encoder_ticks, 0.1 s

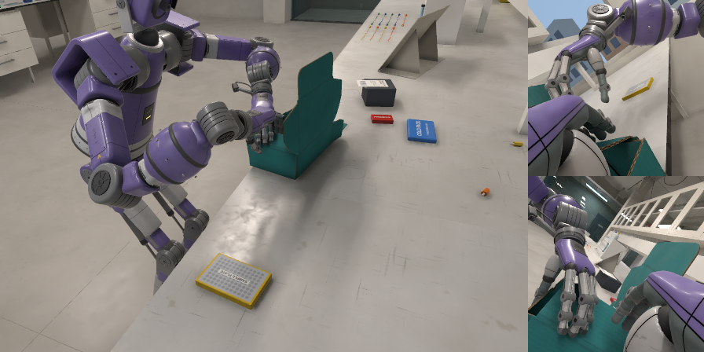R joints 67 42 -16 103 101 -75 -39, 506 -127 1040, 12 47 -88, 24 84 48, 55, tips 15 12 124, 21 82 125, 4 82 125, -12 82 122. L joints 100 50 -82 125 63 -33 17, 447 -21 977, 17 -36 -92, -39 83 -40, 96, tips 15 9 123, 21 -106 124, 4 -107 125, -12 -107 122. Torso joints 412. Base. Camera 807 -912 1479, -31 78 -55, 94 35 -2
2809,2523,1862,3219,3197,1190,1604,55,15,12,124,21,82,125,4,82,125,-12,82,122,3188,2616,1115,3474,2760,1675,2245,96,15,9,123,21,-106,124,4,-107,125,-12,-107,122,412,0,0,2048

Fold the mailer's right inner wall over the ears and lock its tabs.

2874,2479,1789,3199,3142,1172,1635,55,15,12,124,21,82,125,4,82,125,-12,82,122,3189,2615,1114,3472,2764,1673,2244,96,15,8,123,21,-106,124,4,-107,125,-13,-101,123,412,0,0,2048
